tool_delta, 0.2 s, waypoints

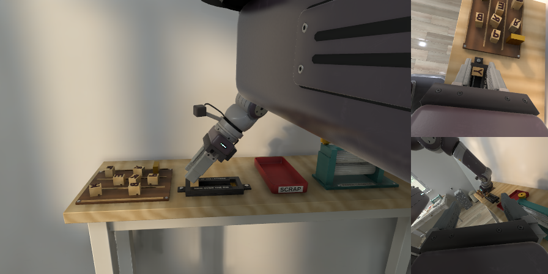R 390 74 472, -95 7 31, 32 33 89, 94. L -34 271 588, -64 76 -6, -7 1 100, 38. Base. Camera 1119, 0 29 96, 100 1 0

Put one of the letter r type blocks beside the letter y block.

R500500500500500500500 L528502489498500503500 B500500500
